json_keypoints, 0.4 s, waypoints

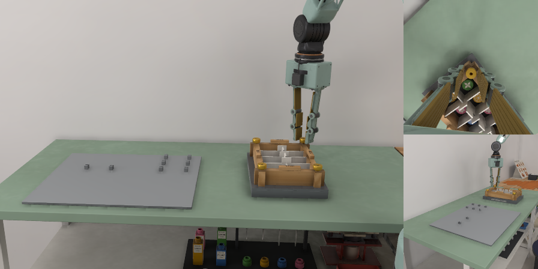R 567 -333 107, 0 0 -100, -99 15 0, 34. Base. Camera -93 950 530, 62 -73 -29, -76 -65 0
{"arm": {"points": [566.2, -332.9, 227.3, 593.5, -337.2, 107.4, 540.0, -329.1, 107.2]}, "base": [0.0, 0.0, 0.000]}

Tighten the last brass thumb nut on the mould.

{"arm": {"points": [566.2, -332.4, 227.0, 576.7, -334.0, 107.0, 556.8, -330.9, 106.9]}, "base": [0.1, 0.0, 0.000]}
